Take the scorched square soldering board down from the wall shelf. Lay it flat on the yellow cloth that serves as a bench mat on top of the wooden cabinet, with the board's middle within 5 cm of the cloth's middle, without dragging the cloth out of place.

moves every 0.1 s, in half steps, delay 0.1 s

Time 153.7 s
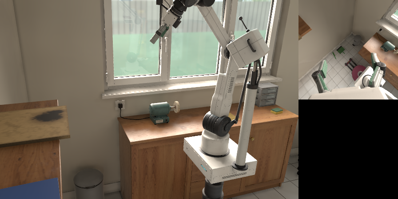C520 R511545587448581526533492594126e622566633

hold
R500502500
R500508500e500508500
R500518500e500518500
R500530500e498530499
R500540500e498542499
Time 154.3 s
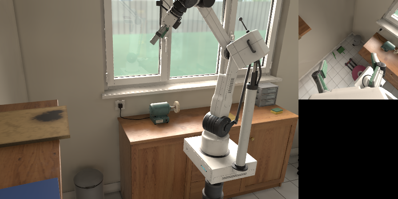C520 R511548587448581526533492594126e622568633

R500550500e500550500
R500560500e504556502
R500566500e506558506
R500566500e506558506
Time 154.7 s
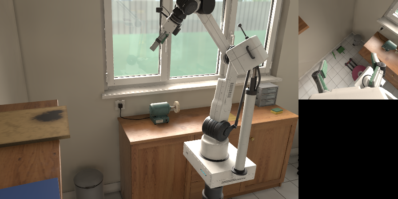C520 R511555587448581526533492594126e623574633

R500562500e504558502
R500558500e500558500
R500556500e500558500
R500558500e500558500
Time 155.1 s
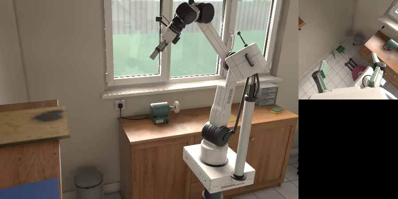C520 R511565587447581526533492594126e623583634

R500560500e502558501
R500558500e500558500
R500558500e500558500
R500556500e498558499
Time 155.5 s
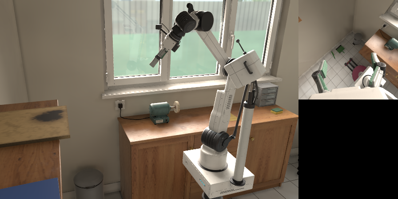C520 R511574587447581526533492594126e623592634

R500558500e500558500
R500556500e498558499
R500558500e500558500
R500560500e502558501
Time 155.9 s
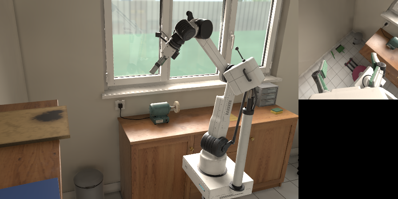C520 R511585587447581526533492594126e623604634

R500558500e500558500
R500558500e500558500
R500556500e500558500
R500556500e500558500
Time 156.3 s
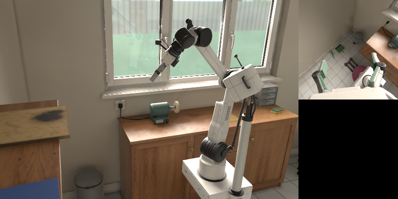C520 R511593587447581526533492594126e623611634

R500558500e500558500
R500558500e500558500
R500558500e500558500
R500558500e500558500
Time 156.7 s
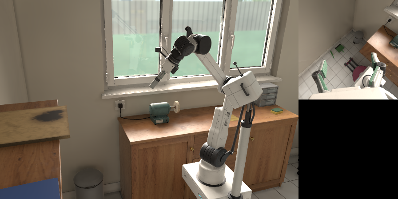C520 R511602587447581526533492594126e623620634

R500556500e500558500
R500558500e500558500
R500554500e498558499
R500550500e496556495
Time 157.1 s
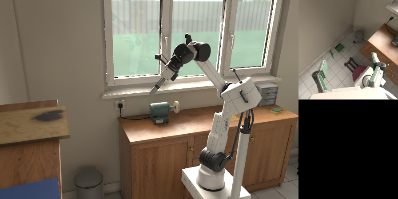C520 R511611587447581526533492594126e623629634

R500540500e492550493
R500528500e494536494
R500516500
hold
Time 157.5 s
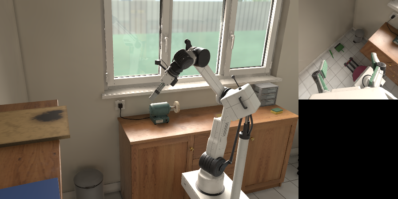C520 R511617587448581526533492594126e622638633

hold
hold
hold
B502500501
B509500506
